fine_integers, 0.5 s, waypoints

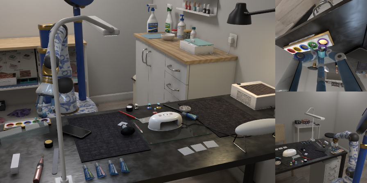R 474 -225 805, 30 -34 -89, 89 44 13, 2, tips 0 -11 145, 7 4 145, -7 4 145. Base. Camera 1844 -475 1418, -82 45 -35, 48 88 0
47396,-22488,80475,14482,22657,-1762,183,0,-1070,14507,721,375,14535,-705,361,14512,0,0,0

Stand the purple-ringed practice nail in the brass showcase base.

47418,-22503,79260,14474,22648,-1750,0,0,-1009,14478,570,292,14469,-675,390,14460,-4,-1,1
